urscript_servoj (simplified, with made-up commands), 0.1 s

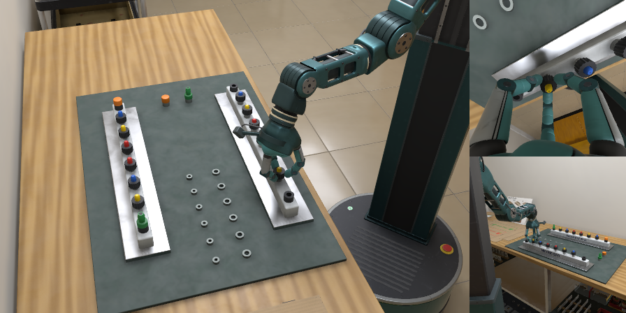R joints 24 34 57 9 -59 161, 562 -210 943, -12 0 -99, -98 15 11, 23, tips 0 -19 152, 18 10 152, -17 10 152. Torso joints 840. Base. Camera 1406 199 1804, -64 -40 -66, -54 84 0
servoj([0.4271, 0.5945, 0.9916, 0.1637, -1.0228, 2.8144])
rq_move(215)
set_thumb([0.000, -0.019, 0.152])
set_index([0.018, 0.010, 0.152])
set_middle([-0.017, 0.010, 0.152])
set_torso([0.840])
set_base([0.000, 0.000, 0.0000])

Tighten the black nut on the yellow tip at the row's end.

servoj([0.4262, 0.5960, 0.9875, 0.1579, -1.0190, 2.8251])
rq_move(240)
set_thumb([0.000, -0.015, 0.151])
set_index([0.013, 0.007, 0.150])
set_middle([-0.012, 0.007, 0.150])
set_base([0.000, 0.000, 0.0001])
